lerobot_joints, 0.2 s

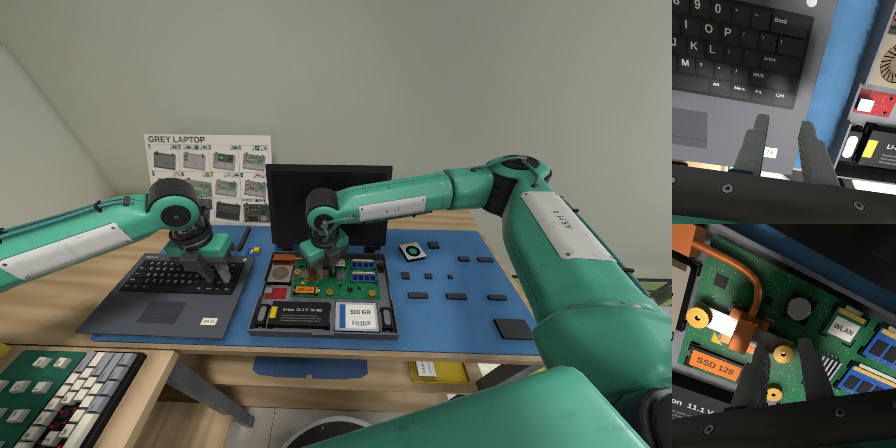R joints 91 31 -99 112 -92 82 -119, 501 -75 840, 0 0 -100, 36 -93 0, 27. L joints 86 46 -84 118 90 -94 57, 500 178 897, -1 -1 -100, -25 -97 1, 28. Torso joints 536. Base. Camera 137 -18 1334, 73 -17 -66, -23 -97 0
{"right_j1.pos": 91.3, "right_j2.pos": 30.5, "right_j3.pos": -98.6, "right_j4.pos": 112.2, "right_j5.pos": -92.3, "right_j6.pos": 81.9, "right_j7.pos": -119.4, "right_grip.pos": 24, "left_j1.pos": 86.4, "left_j2.pos": 45.9, "left_j3.pos": -83.9, "left_j4.pos": 117.7, "left_j5.pos": 89.8, "left_j6.pos": -93.9, "left_j7.pos": 57.0, "left_grip.pos": 25, "t1.pos": 535.6, "forward.pos": 0.0, "left.pos": 0.0, "turn_left.pos": 0.0}

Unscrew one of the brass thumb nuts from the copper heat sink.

{"right_j1.pos": 90.3, "right_j2.pos": 30.5, "right_j3.pos": -98.3, "right_j4.pos": 112.0, "right_j5.pos": -93.2, "right_j6.pos": 82.2, "right_j7.pos": -90.0, "right_grip.pos": 29, "left_j1.pos": 85.9, "left_j2.pos": 45.9, "left_j3.pos": -84.2, "left_j4.pos": 117.8, "left_j5.pos": 89.1, "left_j6.pos": -93.5, "left_j7.pos": 56.9, "left_grip.pos": 25, "t1.pos": 541.4, "forward.pos": 0.0, "left.pos": 0.0, "turn_left.pos": 0.0}
